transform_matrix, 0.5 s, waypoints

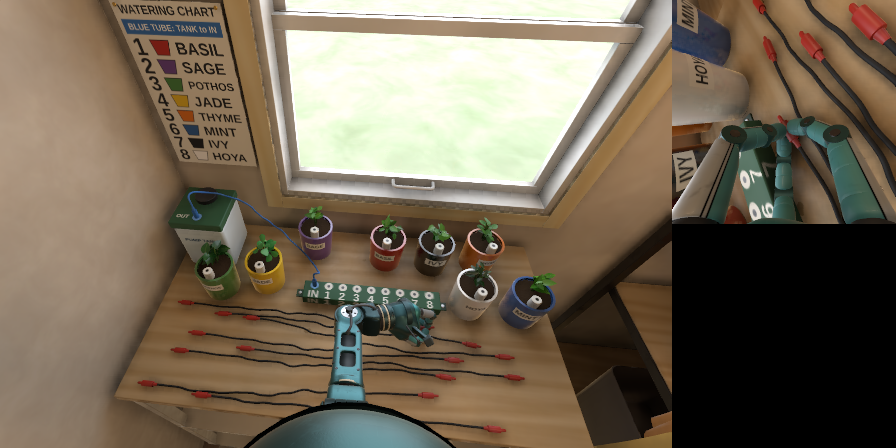R 500 -183 18, 23 -66 -72, -23 68 -69, 5, tips 0 -6 148, 12 7 151, -11 7 151. Base. Head 6 48. Camera 106 10 838, 66 7 -75, 11 -99 0
matrix: -0.945 -0.235 0.227 0.500 -0.327 0.680 -0.657 -0.183 0.000 -0.695 -0.719 0.018; gripper: 0.005; thumb: 0.000 -0.006 0.148; index: 0.012 0.007 0.151; middle: -0.011 0.007 0.151
base: 0.000 0.000 0.000
head: 0.113 0.845

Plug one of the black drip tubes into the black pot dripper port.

matrix: -0.945 -0.237 0.225 0.499 -0.327 0.683 -0.653 -0.183 0.001 -0.691 -0.723 0.013; gripper: 0.000; thumb: 0.000 -0.004 0.147; index: -0.001 -0.001 0.144; middle: 0.001 -0.001 0.144
